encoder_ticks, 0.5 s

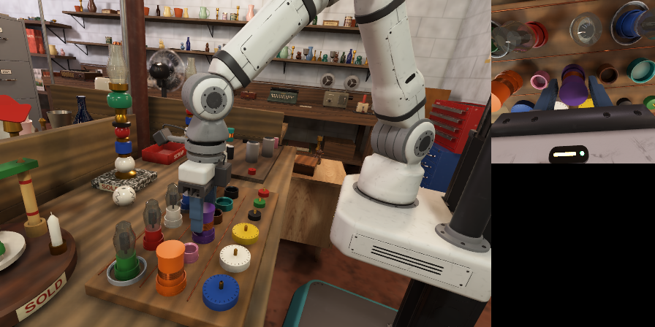R joints -50 31 106 0 43 39, 395 392 71, 0 0 -100, 19 -98 0, 49. Torso joints 384. Camera 167 747 340, 37 -86 -35, -90 -42 9
1484,2396,3258,2048,2540,2490,49,384

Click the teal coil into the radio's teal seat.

1511,2323,3248,2048,2625,2464,52,384
